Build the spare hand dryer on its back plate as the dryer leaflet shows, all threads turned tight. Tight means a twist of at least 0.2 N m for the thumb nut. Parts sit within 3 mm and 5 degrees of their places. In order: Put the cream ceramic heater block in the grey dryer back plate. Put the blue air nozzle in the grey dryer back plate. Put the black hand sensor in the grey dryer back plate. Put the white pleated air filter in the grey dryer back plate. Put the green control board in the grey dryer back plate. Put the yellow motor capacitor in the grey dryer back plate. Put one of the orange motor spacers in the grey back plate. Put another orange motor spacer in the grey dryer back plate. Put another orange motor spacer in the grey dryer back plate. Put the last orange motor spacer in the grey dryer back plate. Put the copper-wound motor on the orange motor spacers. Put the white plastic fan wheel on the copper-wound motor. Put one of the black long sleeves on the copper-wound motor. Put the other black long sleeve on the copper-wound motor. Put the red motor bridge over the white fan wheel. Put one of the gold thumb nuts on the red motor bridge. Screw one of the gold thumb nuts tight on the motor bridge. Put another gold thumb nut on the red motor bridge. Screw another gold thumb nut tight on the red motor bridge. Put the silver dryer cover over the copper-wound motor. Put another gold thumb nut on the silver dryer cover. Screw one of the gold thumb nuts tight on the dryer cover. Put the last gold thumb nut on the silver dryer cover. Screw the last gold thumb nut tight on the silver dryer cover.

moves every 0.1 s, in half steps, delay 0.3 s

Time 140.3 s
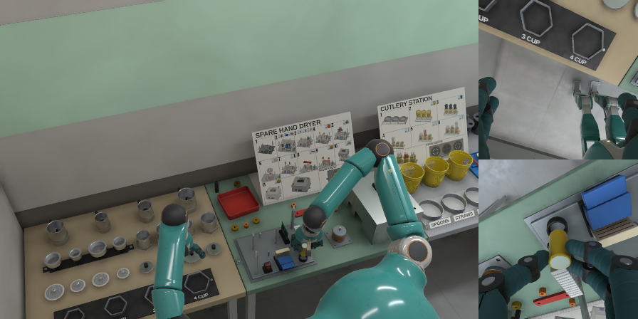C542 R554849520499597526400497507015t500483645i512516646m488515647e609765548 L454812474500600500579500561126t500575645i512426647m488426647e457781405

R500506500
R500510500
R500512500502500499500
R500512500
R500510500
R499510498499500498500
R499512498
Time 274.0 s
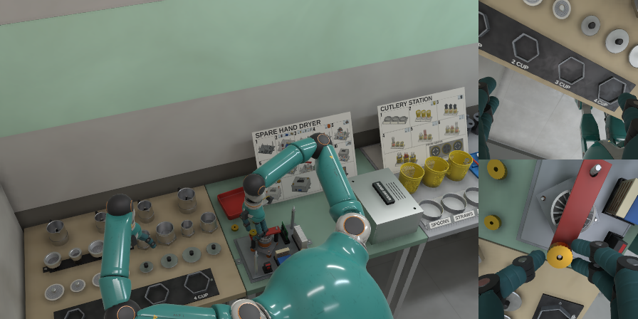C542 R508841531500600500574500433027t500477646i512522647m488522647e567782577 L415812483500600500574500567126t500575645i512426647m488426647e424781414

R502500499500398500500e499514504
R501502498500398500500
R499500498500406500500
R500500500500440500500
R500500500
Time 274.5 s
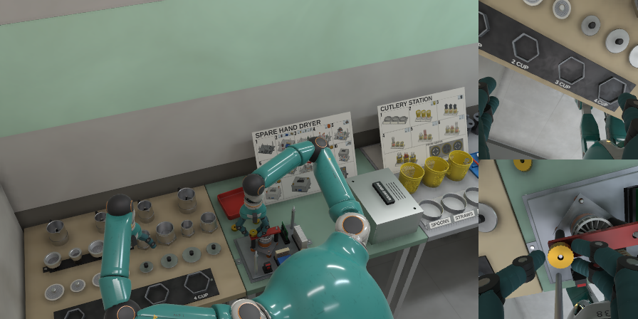C542 R508841530500600499597500523027t500477646i512522647m488522647e565787578 L415812483500600500574500567126t500575645i512426647m488426647e424781414

hold
R500500500500500500500
R500500500
Rt500504500i500495500m500496500
R500500500500504500500t500505500m500495500
R500500500500508500500t500505500i500495500m500495500
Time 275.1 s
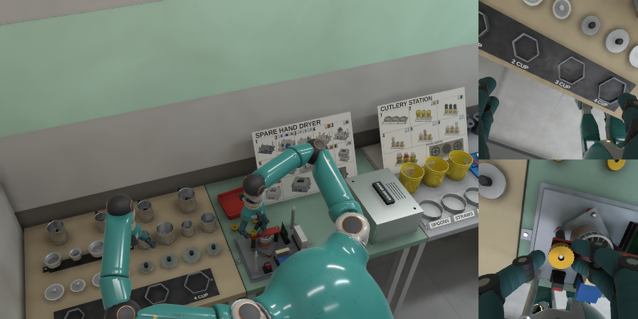C542 R508841530500600499583500556027t500477646i512522647m488522647e564790579 L415812483500600500574500567126t500575645i512426647m488426647e424781414

R500500500500510500500t500505500i500500499m500499500
R500500500500518500500t500502499i500498499m500497499e501490498
R498500501500552500500t500506498i500494498m500494498
R498500501500590500500t500510496i500490498m500490497
R499500502500606500500t500511495i500490497m500489496e508482498
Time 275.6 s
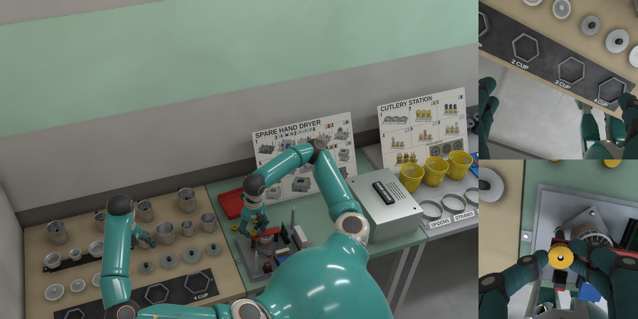C542 R508841530500600499586500551020t500482646i512519647m488519647e564790579 L415812483500600500574500567126t500575645i512426647m488426647e424781414

R501500502500608500500t500511496i500489497
R501500502500610500500i500490497e510480497
R501500502498608501500t500511496
R500498500500608500500e507476494
R500498500500610500500
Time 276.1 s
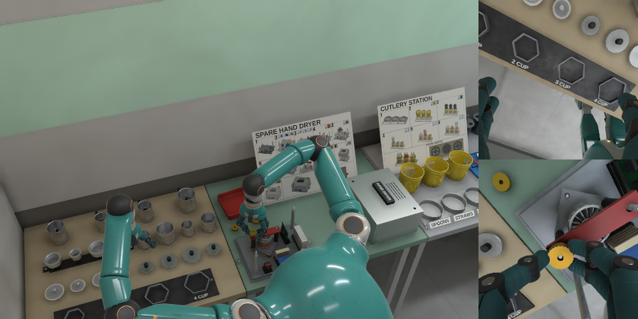C542 R508841531500600500594500467017t500483645i512518647m488517646e565786578 L415812483500600500574500567126t500575645i512426647m488426647e424781414

R500498500500610500500
R502498499500608500500e509476494
R502500499500608500500
R502500499500610500500
R501498498500610500500e504480493
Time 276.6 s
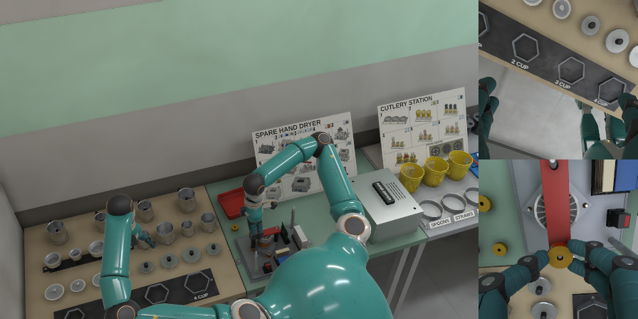C542 R509841531500600500519499402017t500483645i512517647m488517646e567781577 L415812483500600500574500567126t500575645i512426647m488426647e424782414

R501500498500608500500
R501500498501608502500e506478492
R501498498499608502500
R501498498498610501500e505476488
R499500496500610500500
